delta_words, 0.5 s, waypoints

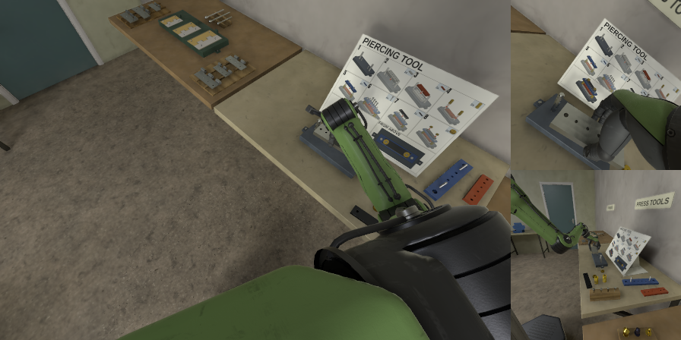R 273 624 497, 3 100 0, 70 -2 71, 42, tips 15 14 124, 23 71 125, 5 71 125, -10 43 56. Base. Camera 749, 0 86 51, 100 0 0

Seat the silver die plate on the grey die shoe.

R right 29 down 31 away 39 cw 3 tipleft 1 close 15t502541487i498478493m500480492 B500500500
